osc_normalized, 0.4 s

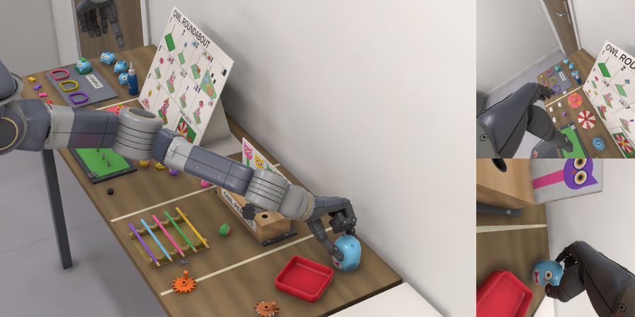R 563 -642 49, 17 -61 -77, 97 26 1, 32, tips 13 14 124, 13 77 125, 6 45 63, -10 43 55, -22 42 51. L 530 58 282, 10 -16 -98, -23 -96 13, 96, tips 15 12 123, 21 -106 124, 4 -106 125, -13 -107 122, -28 -104 102. Camera -420 -1349 1093, 57 59 -57, 72 -70 -1

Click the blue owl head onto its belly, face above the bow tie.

[0.005, -0.005, 0.049, 0.000, 0.000, 0.000, 0.27, -0.032, -0.168, 0.028, -0.022, 0.168, 0.036, 0.000, 0.000, 0.000, 0.000, 0.000, 0.000, 0.000, 0.000, 0.000, 0.003, -0.009, -0.001, 0.000, 0.000, 0.000, -1.00, 0.000, 0.000, 0.000, 0.000, 0.000, 0.000, 0.000, 0.000, 0.000, 0.000, 0.000, 0.000, 0.000, 0.000, 0.000]
